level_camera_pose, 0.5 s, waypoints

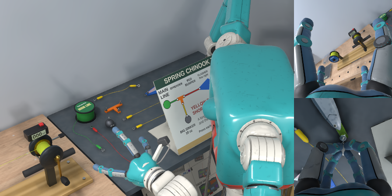R 256 1237 1861, -1 100 6, -57 4 -82, 7, tips 0 -9 121, 12 0 122, 0 11 122, -12 0 122. L -89 827 941, -64 7 76, 76 -5 64, 126, tips 0 73 123, 73 0 123, 0 -73 123, -73 0 123. Base. Camera 1258, -1 57 82, 100 3 0
R564809715499600506443504418007t500500500i500500500m500500500r500500500 L478707485436507576576495564126t500500500i500500500m500500500r500500500 B500500500

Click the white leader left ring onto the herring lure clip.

R564812715488599503443496418001t500523482i466500470m500465467r534500469
